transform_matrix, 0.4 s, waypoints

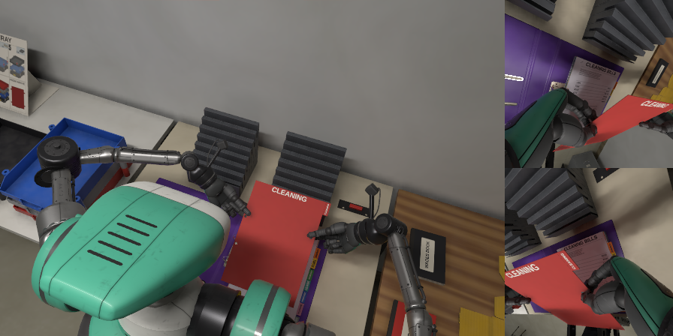R 402 -243 193, -32 91 -27, 42 -12 -90, 0, tips 15 41 124, 20 51 125, 9 51 124, -10 40 61, -20 37 56. L 405 -51 190, -41 -91 -7, -29 6 95, 0, tips 15 -39 124, 26 -51 125, 6 -54 124, -9 -41 57, -20 -37 56. Base. Camera -153 -252 1137, 59 20 -78, 35 -94 2
right matrix: 0.848 0.420 -0.322 0.402 0.403 -0.118 0.908 -0.243 0.344 -0.900 -0.269 0.193; gripper: 0.000; thumb: 0.015 0.041 0.124; index: 0.020 0.051 0.125; middle: 0.009 0.051 0.124; ring: -0.010 0.040 0.061; little: -0.020 0.037 0.056
left matrix: 0.865 -0.293 -0.408 0.405 -0.409 0.059 -0.910 -0.051 0.291 0.954 -0.069 0.190; gripper: 0.000; thumb: 0.015 -0.039 0.124; index: 0.026 -0.051 0.125; middle: 0.006 -0.054 0.124; ring: -0.009 -0.041 0.057; little: -0.020 -0.037 0.056
base: 0.000 0.000 0.000

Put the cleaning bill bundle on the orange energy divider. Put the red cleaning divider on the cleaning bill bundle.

right matrix: 0.856 0.401 -0.327 0.402 0.398 -0.106 0.911 -0.246 0.331 -0.910 -0.250 0.186; thumb: 0.019 0.070 0.109; index: 0.019 0.036 0.118; middle: 0.005 0.039 0.117; little: -0.019 0.037 0.055
left matrix: 0.862 -0.299 -0.409 0.408 -0.411 0.059 -0.910 -0.019 0.296 0.952 -0.072 0.185; gripper: 0.002; thumb: 0.015 -0.038 0.124; index: 0.026 -0.054 0.125; middle: 0.006 -0.057 0.124; ring: -0.010 -0.041 0.058; little: -0.019 -0.037 0.056
